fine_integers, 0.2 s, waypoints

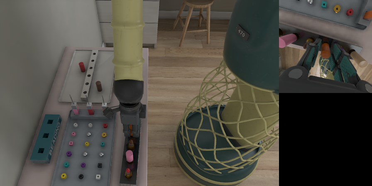R 613 72 91, -1 0 -100, -42 -91 1, 34. Camera 716 446 796, -20 -57 -79, -94 34 0
61259,7192,9123,30656,-6672,-147,3410

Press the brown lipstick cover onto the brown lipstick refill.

61240,7197,9136,30637,-6664,-122,3399
